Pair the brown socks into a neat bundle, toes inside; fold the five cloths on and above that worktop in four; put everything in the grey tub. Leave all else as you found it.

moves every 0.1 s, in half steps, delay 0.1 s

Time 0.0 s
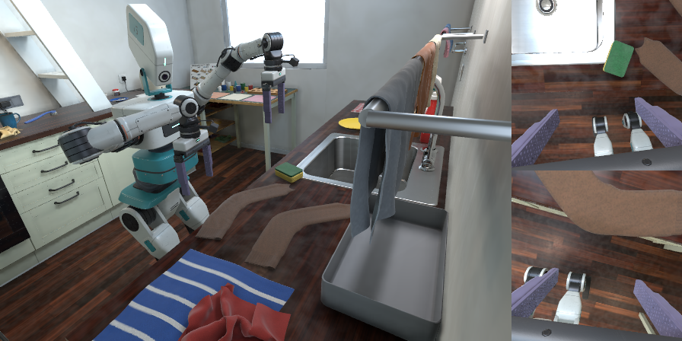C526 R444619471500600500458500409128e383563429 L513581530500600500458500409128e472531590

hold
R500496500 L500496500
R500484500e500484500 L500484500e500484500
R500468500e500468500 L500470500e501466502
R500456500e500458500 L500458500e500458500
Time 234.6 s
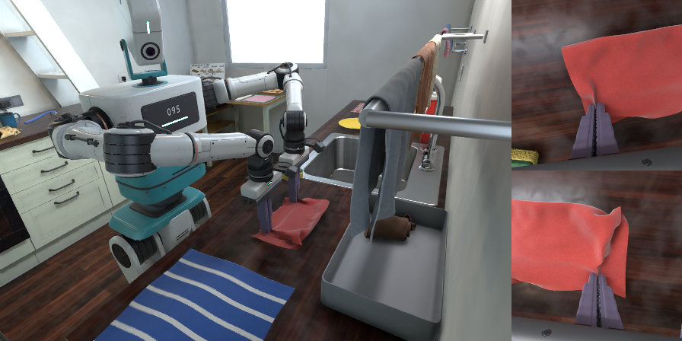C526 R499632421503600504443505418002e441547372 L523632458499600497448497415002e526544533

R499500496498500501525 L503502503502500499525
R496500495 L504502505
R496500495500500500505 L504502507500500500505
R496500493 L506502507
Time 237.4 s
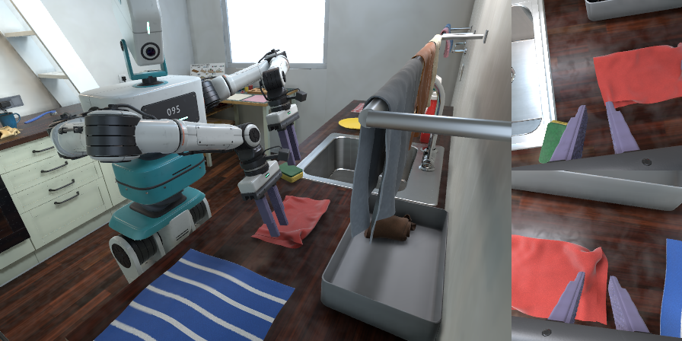C526 R509624410529595487449504414041e437539370 L525602470522597487448500415032e518534554

R506514515
R503514510
R501516504
R500516500
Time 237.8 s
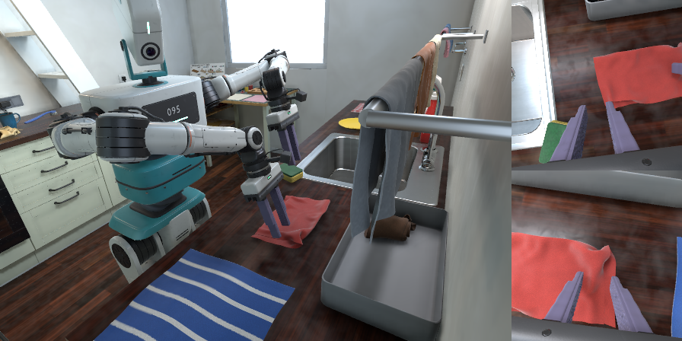C526 R510628413529595487449504414046e440541372 L525602470522597487448500415032e518534554

R499516498
R500514500
R500512500
hold
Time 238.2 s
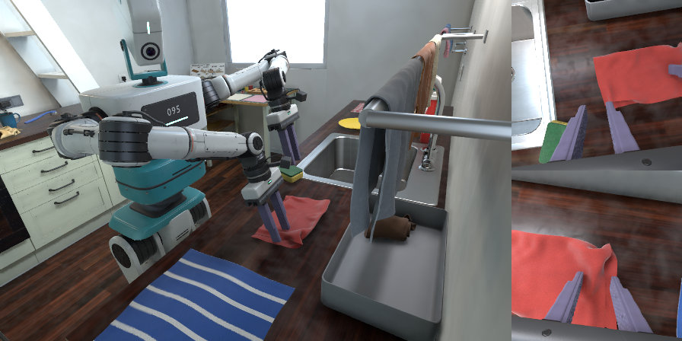C526 R510631413529595487449504414046e440543372 L525602470522597487448500415032e518534554

R500502500500500500496
R500504500
R500504500500500500490
R501502502500500500490
R501502502502500499490
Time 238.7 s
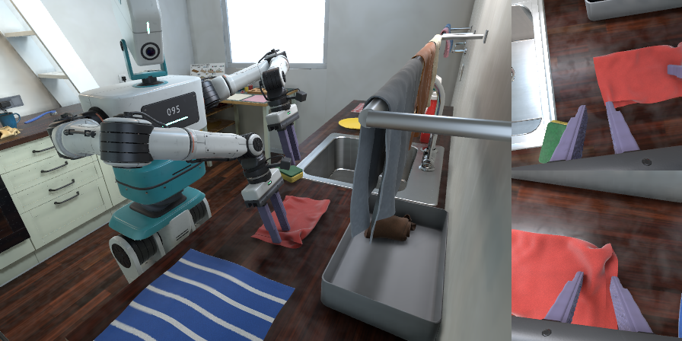C526 R510632413529595487449503414037e440543372 L525602470522597487448500415032e518534554

R501502504502500499497
R501502504502500499493
hold
R502502501502498499490
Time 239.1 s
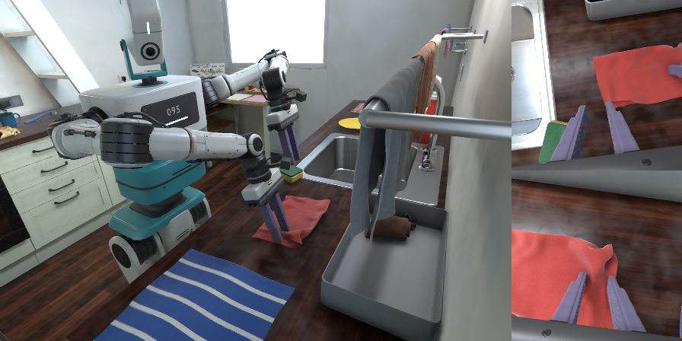C526 R510632414529595487449504414029e441543372 L525602470522597487448500415032e518534554

R503502503
R501502504502500499494
R501502504
R501502504503500497496
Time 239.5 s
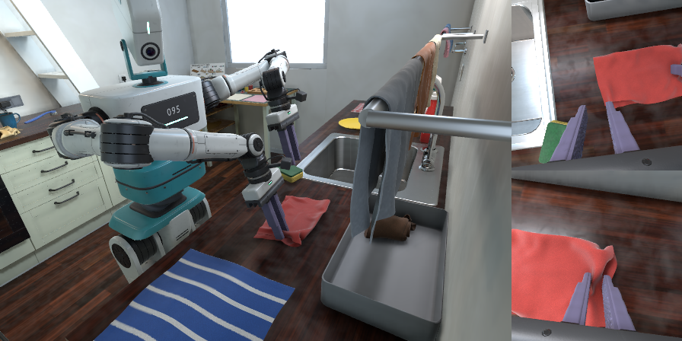C526 R510632414529595488449505414020e440543372 L525602470522597487448500415032e518534554

hold
R502502501504498499492
R503504503504498499492
R503506503504498499495
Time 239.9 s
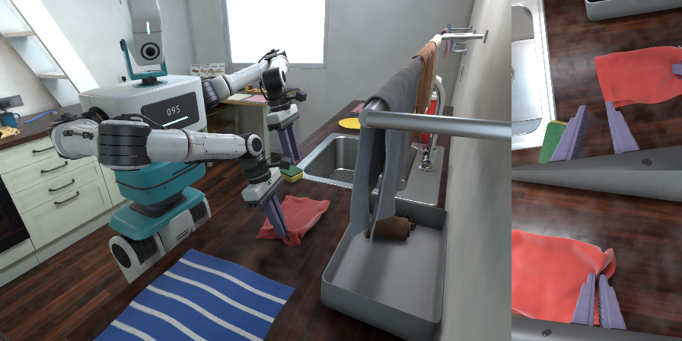C526 R511631415531595491450508414007e440543371 L525602470522597487448500415032e518534554

R503504503
R501504502500500500500
R501506504
hold
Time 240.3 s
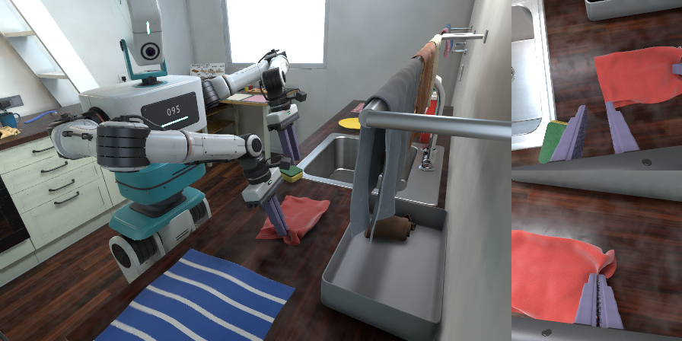C526 R511631416532594492450509414003e439544371 L525602470522597487448500415032e518534554

hold
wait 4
R502498501500500500500
R503488503
R505474505497500497500e502478508
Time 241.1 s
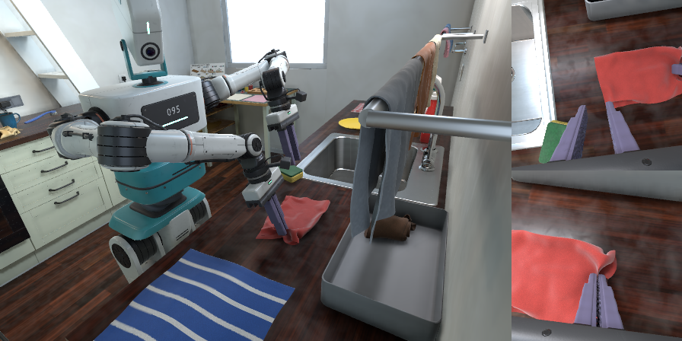C526 R511631416532594492450509414003e440544371 L525603470522597487448500415032e518534554

R506462507
R504458507497500497500
R505458505497500497500
R506460507497500497500
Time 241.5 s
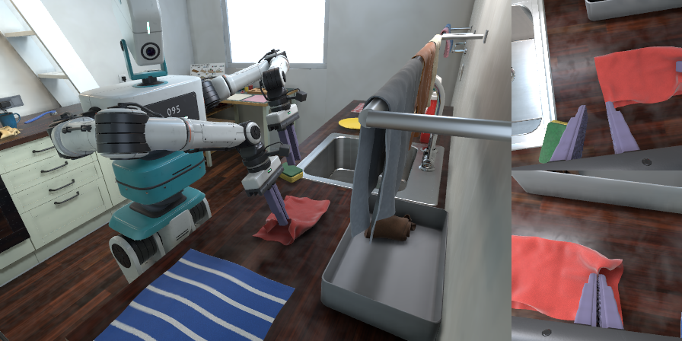C526 R513623417534593490451509413003e440539372 L525602470522597487448500415032e518534554

R506462507497502497500
R505470505497502497500
R503478503
hold
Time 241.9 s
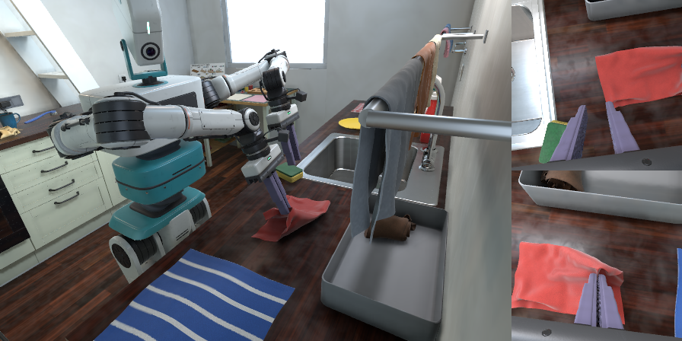C526 R514615419536592488450508414003e439535374 L525602470522597487448500415032e518534554

hold
R502500499
hold
hold
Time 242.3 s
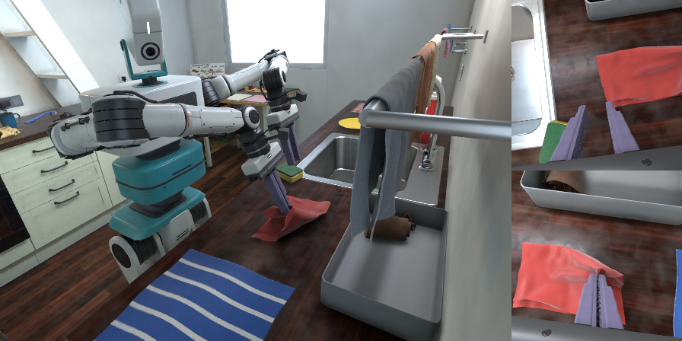C526 R514614419536592488450508414003e439534374 L525602470522597487448500415032e518534554

hold
R497506497
R494514493501500502500
R493522489502500506500
R490528488500502508500
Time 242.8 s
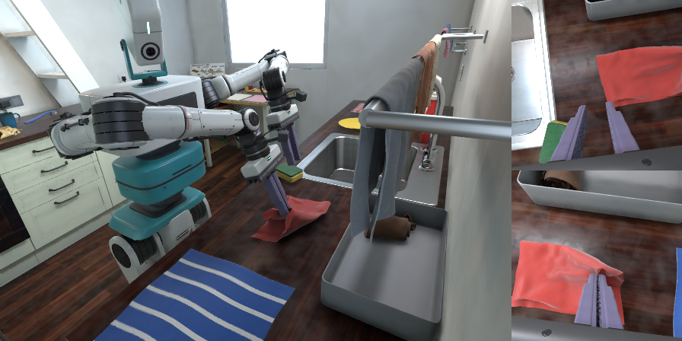C526 R513616418535593488450508414003e439535373 L525602470522597487448500415032e518534554

R491532490500502506500
R492532494500500506500
R493532496502500506500
R494532500
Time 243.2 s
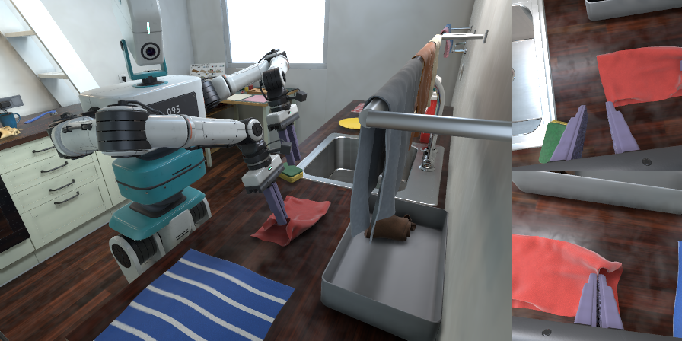C526 R511622416531594488450505414003e440538373 L525602470522597487448500415032e518534554

R499530502
R502528508
R507520509
R507514509500500500510
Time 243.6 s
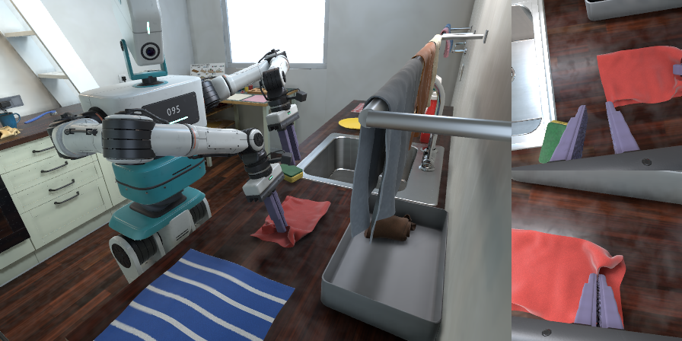C526 R511630417530595488449505414003e441542373 L525602470522597487448500415032e518534554

R504508505
hold
hold
hold
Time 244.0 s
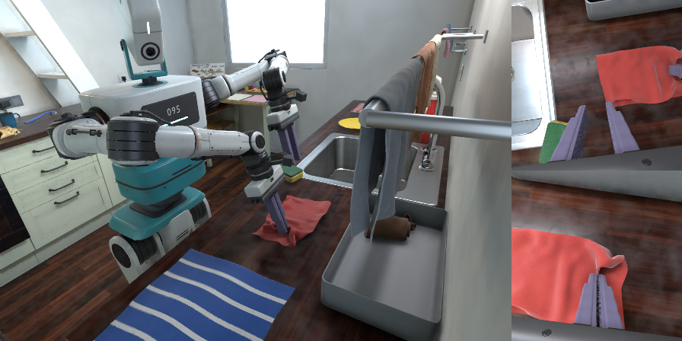C526 R512631418530595489449505414009e442543374 L525602470522597487448500415032e518534554

hold
R500500500500502500507
hold
R499500498500500500507
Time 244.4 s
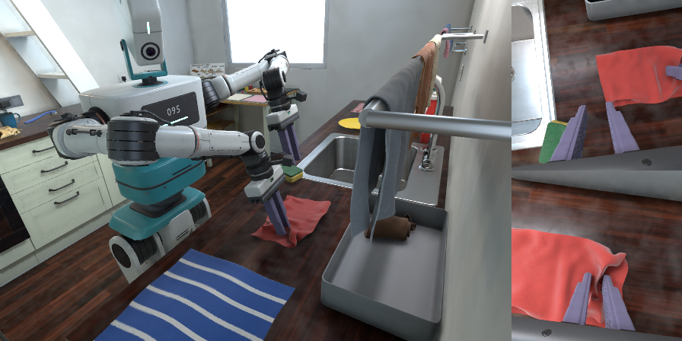C526 R512631418529595488449505414020e442543374 L525602470522597487448500415032e518534554

R498500494
R496500493500500500506
R496500493
R495500491
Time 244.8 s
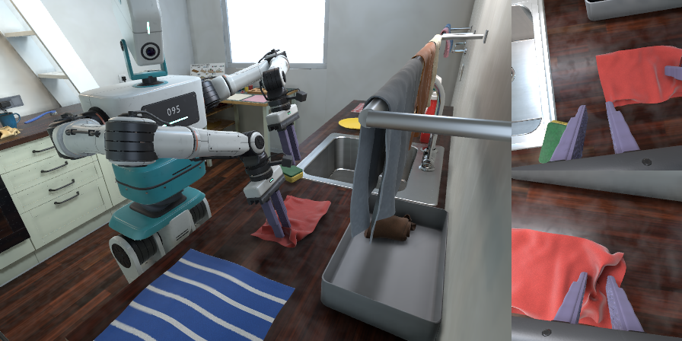C526 R511631417529595488449505414033e442543374 L525602470522597487448500415032e518534554

R496500493
R496500495
R496500495
R496498495
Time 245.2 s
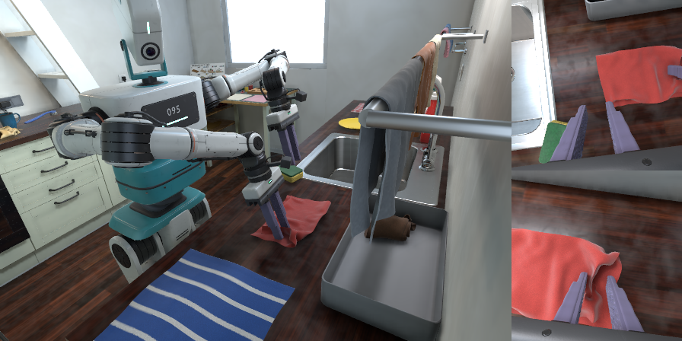C526 R510631415530595488449505414033e441543372 L525602470522597487448500415032e518534554

R497490497
R498482499500500500505
R499484498
R499488498502498499513
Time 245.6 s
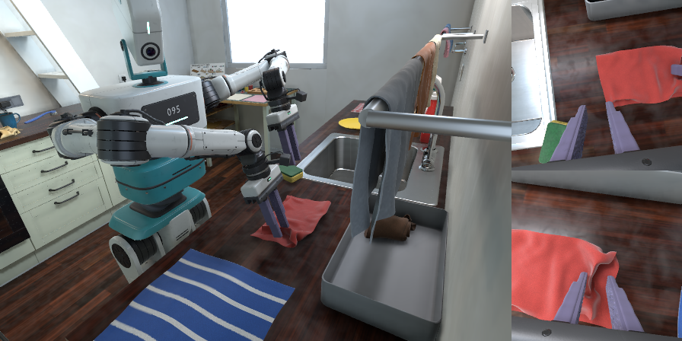C526 R510629414530595488449505414033e440542372 L525602470522597487448500415032e518534554

R501492496505498496500
R500494494505498496500
R499498496
hold
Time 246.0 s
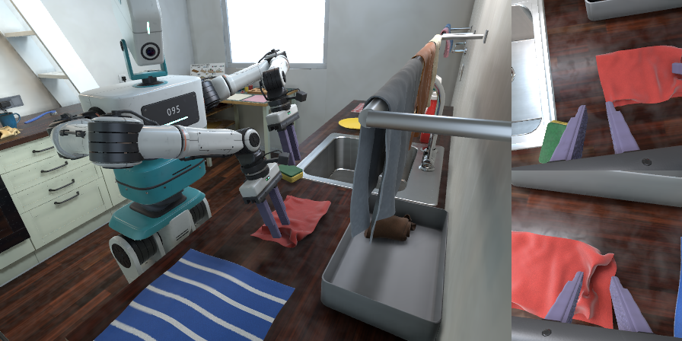C526 R510627413531595492450509414046e437541369 L525602470522597487448500415032e518534554

R500500500
hold
R500500500
R506500507
R512500513
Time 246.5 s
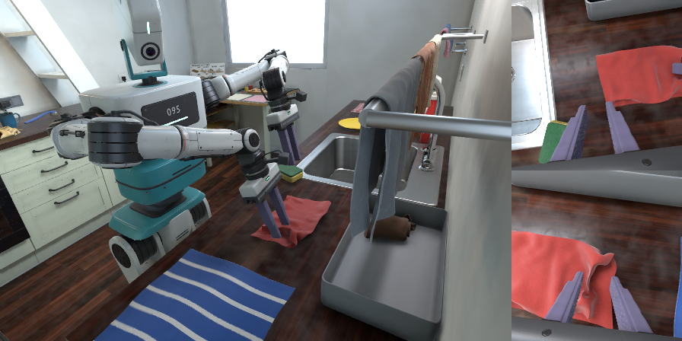C526 R510627414531595492450509414046e437541369 L525602470522597487448500415032e518534554

R508506512
R501512504
R499514498
R502516499
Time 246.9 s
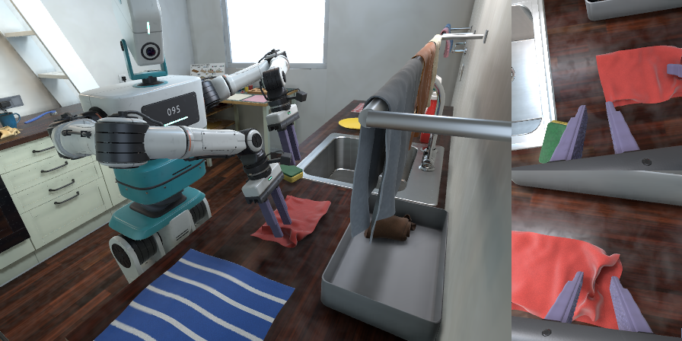C526 R511628415531595491450509414046e439542371 L525603470522597487448500415032e518534554

R500516500e502504501
R500512500
hold
R500502500502500499496
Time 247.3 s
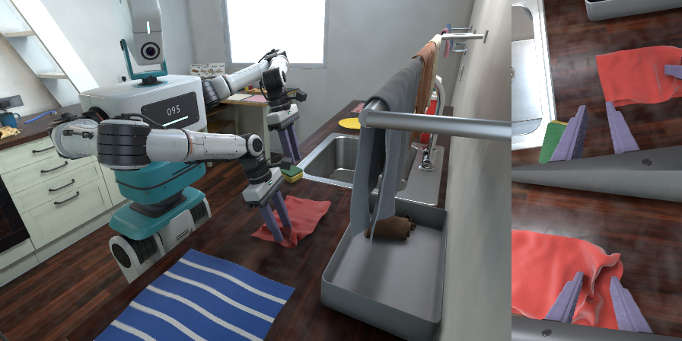C526 R511631415531595491450509414046e440543371 L525602470522597487448500415032e518534554

hold
R501504502502498499492
hold
R501502502502500499496
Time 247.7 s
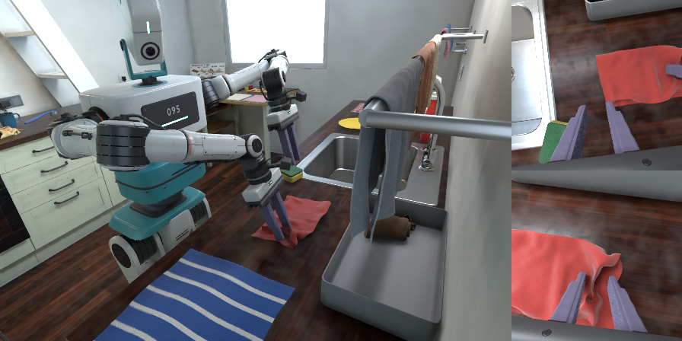C526 R512631415532595492451510413038e439543371 L525602470522597487448500415032e518534554

R501502502503500497500
R501502504503498497495
R501502504504498499500
R502502501504500499500
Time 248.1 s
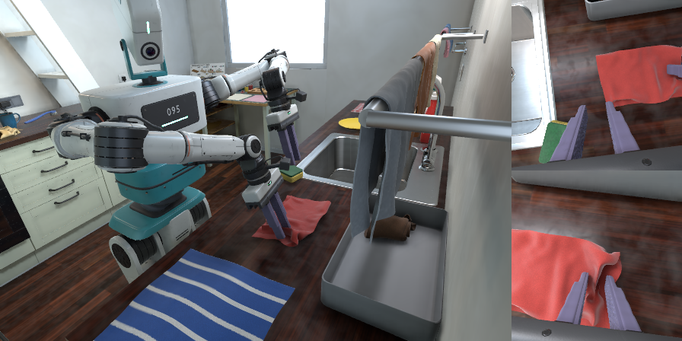C526 R512631416533594494452512413029e439544370 L525602470522597487448500415032e518534554

hold
hold
R501504502502498499496
R501504504502498499490
